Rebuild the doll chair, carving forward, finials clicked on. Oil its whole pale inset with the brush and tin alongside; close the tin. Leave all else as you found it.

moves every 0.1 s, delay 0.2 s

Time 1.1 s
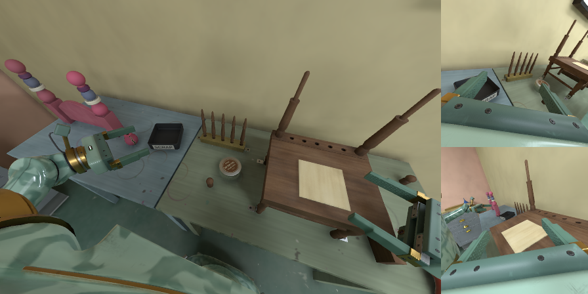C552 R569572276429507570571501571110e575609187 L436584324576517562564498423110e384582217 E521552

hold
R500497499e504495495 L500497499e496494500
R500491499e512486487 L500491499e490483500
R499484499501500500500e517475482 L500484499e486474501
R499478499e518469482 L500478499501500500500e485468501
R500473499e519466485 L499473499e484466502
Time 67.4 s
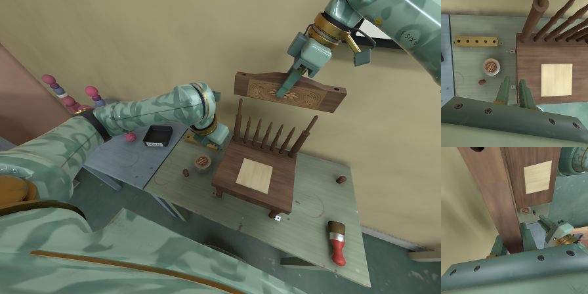C552 R539555341468594512464500407026e590528276 L494595329519594529583500444019e415566317 E521552

R500507499500500500500
hold
hold
hold
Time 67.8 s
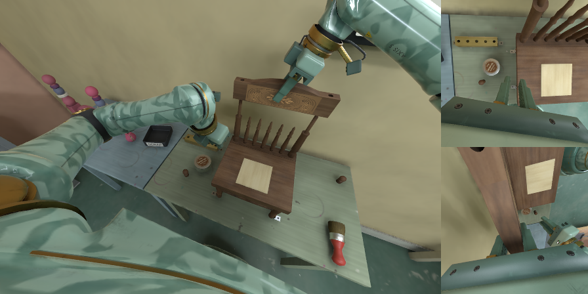C552 R538559341468594512464500407026e591531276 L494595329519594529583500444019e415566317 E521552

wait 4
R500498499
hold
hold
hold
R500500500
R501502501501501500500
R501503502
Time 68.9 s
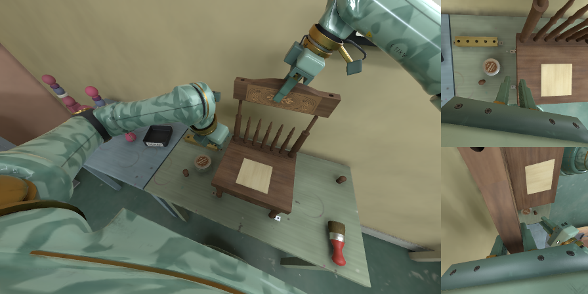C552 R539558341468594512464500407026e591531276 L494595329519594529583500444019e415566317 E521552

R502504502501501500500
R501504501
R500504500501500500500
R500504500
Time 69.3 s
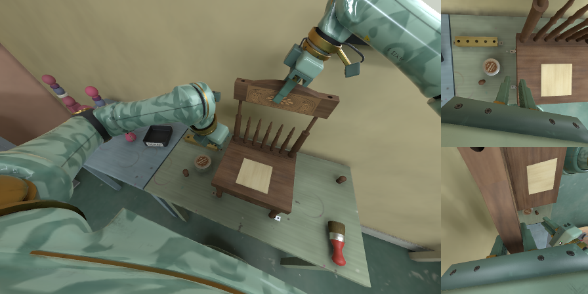C552 R539560342468594514463501407026e591532275 L494595329519594529583500444019e415566317 E521552

R500505499
R500505499
R500505499
R500506499
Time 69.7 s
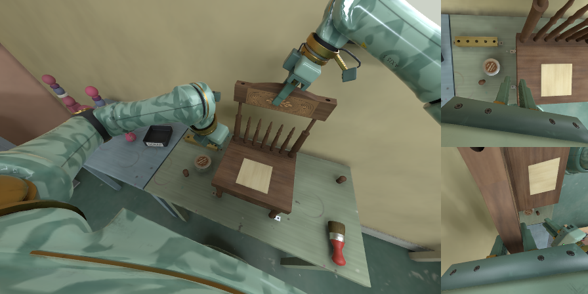C552 R539563342468594515463502407026e592534275 L494595329519594529583500444019e415566317 E521552

R500508499
R500510499
R500512499
R500513499
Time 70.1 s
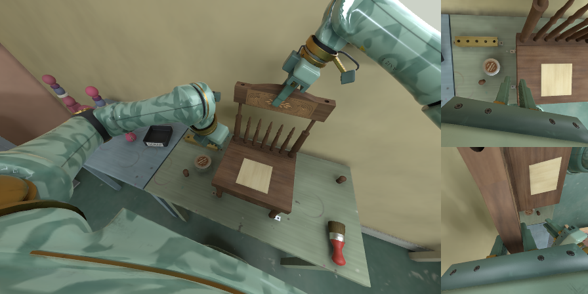C552 R539563343467593516463503407026e593536275 L494595329519594529583500444019e415566318 E521552

R500511498499500501500
R500512498
R500514498
R500514498
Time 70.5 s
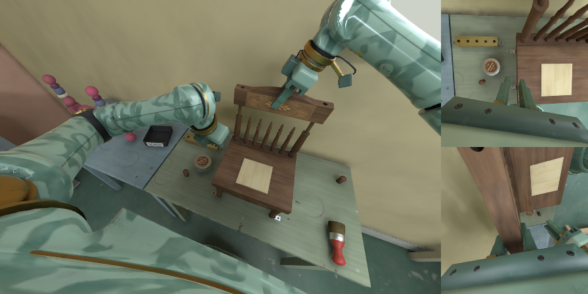C552 R539565343468593516463504407026e593536275 L494595329519594529583500444019e415566318 E521552

R500513498
R500512498
R500514498
R500515498
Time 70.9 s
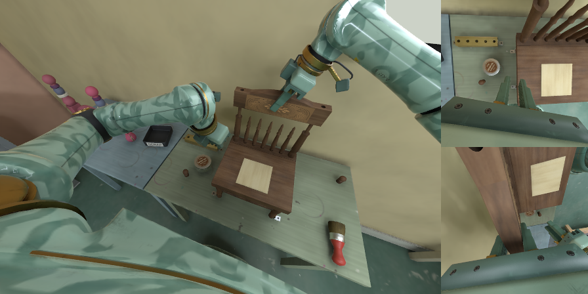C552 R539568343468593516463503407026e593538275 L494595329519594529583500444019e415566317 E521552

R500514498
R500498499499500500500
hold
hold
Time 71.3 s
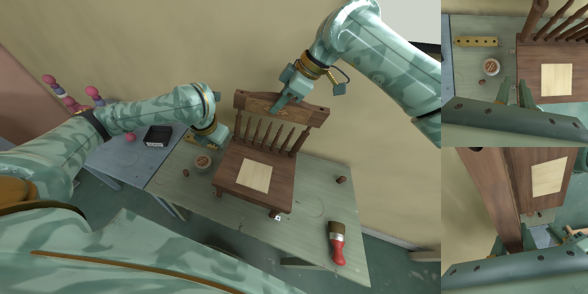C552 R539570343468593516463503407026e593539275 L494595329519594529583500444019e415566317 E521552

R500496498
hold
hold
R500498498500500501500
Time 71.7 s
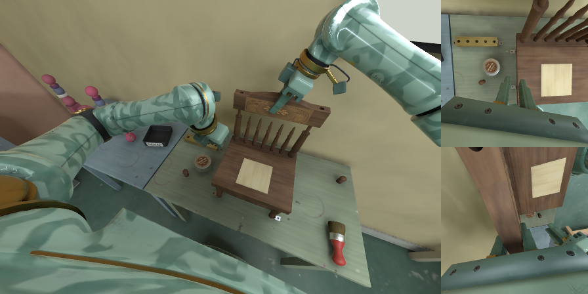C552 R539570342469594515463503407026e592538275 L494595329519594529583500444019e415566317 E521552

R500500498
R500502499500500500500
R500505499
R500507499
R500508498
R500510498
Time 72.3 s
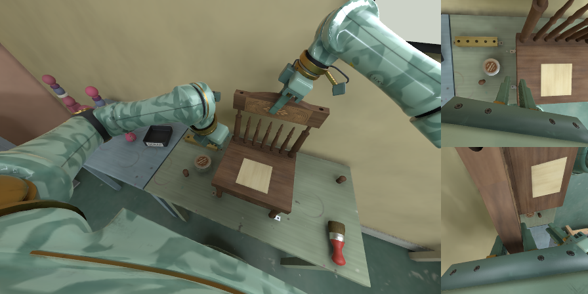C552 R539570343468593516463503407026e592539275 L494595329519594529583500444019e415566318 E521552

R500511498
R500513498498500499500
R500514498498500500500
R500515498
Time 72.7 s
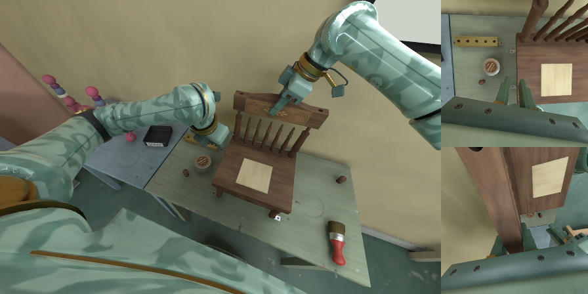C552 R539571343468593516463503407026e593540275 L494595329519594529583500444019e415566317 E521552

R500515498
R500515498
R500515497
R500515497
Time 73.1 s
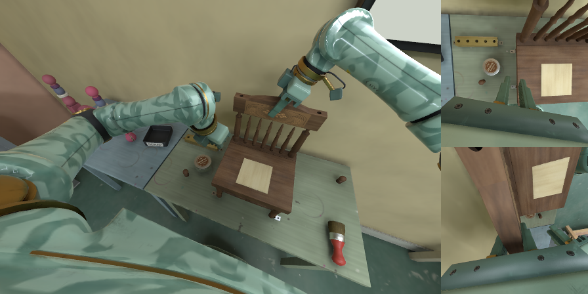C552 R539574343468593516463503407026e593541275 L494595329519594529583500444019e415566317 E521552

R499514497
R499514497
R499515497
R499516497
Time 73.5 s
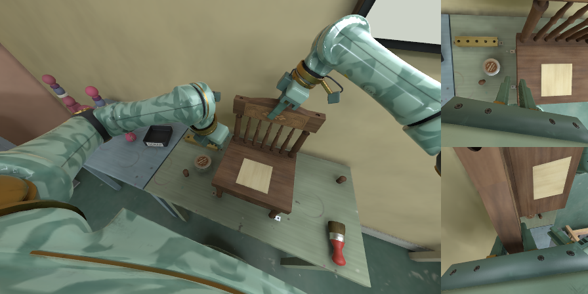C552 R539576343467593515463502407026e593543274 L494595329519594529583500444019e415566317 E521552

R498516497
R498515497
R498513497
hold
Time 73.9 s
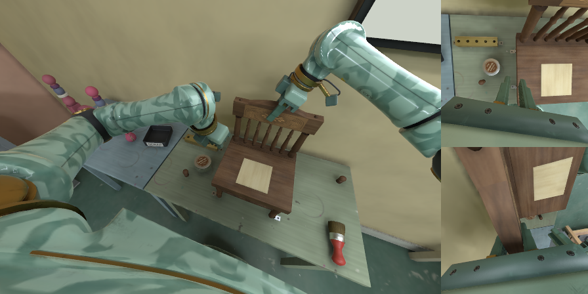C552 R539578343467593515463502407026e593544274 L494595329519594529583500444019e415566317 E521552

hold
R499505498500500499516
R500498499500500500500
R501485501
R501477500
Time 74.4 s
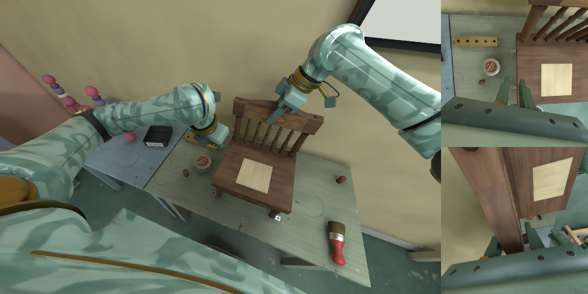C552 R539578343466593515463502407042e593544274 L494595329519594529583500444019e415566317 E521552

R500473499
R499471500
R495473502
R489479503500500499500
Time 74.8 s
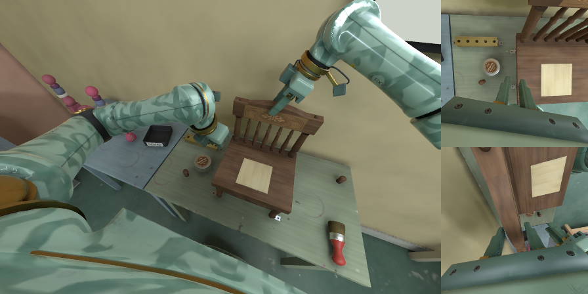C552 R539567343467593515463502407042e592537275 L494595329519594529583500444019e415566317 E521552

R482488506499500498500
R477496508499500498473
R474500509499500498500
R474499509500500498500
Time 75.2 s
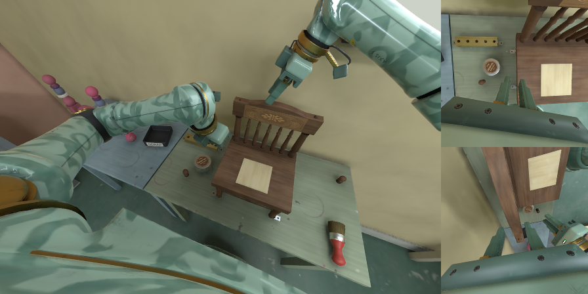C552 R532561345468594514463501407037e585532279 L494595329519594529583500444019e415566317 E521552

R474499508500500498500
R474499508
R475499509500501498500
R476500509500501498500
